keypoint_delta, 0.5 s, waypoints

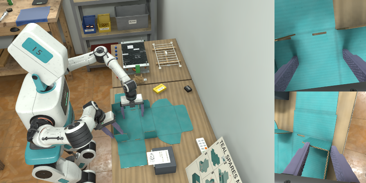R -178 1127 837, 41 91 4, -91 41 -10, 52. L -91 1197 1032, 0 100 0, 99 0 12, 110. Base. Camera 1212, -4 69 72, 100 5 0

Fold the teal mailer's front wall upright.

R511498546479512501495497504 L498513500505500500495500502 B500500500
